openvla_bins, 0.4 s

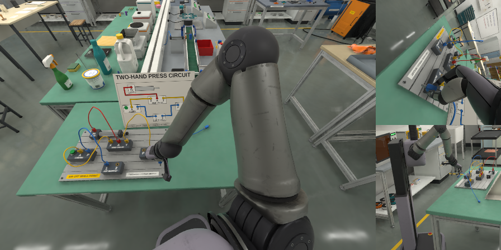R -121 144 589, 15 46 88, -97 -11 23, 4, tips 13 25 104, 14 46 105, 6 37 53, -8 36 47. Base. Camera 668, 0 -62 -79

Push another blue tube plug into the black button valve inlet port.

87 108 143 181 136 132 0 128 128 128 128 128 128 128 128 128 128 128 128 128 128 128
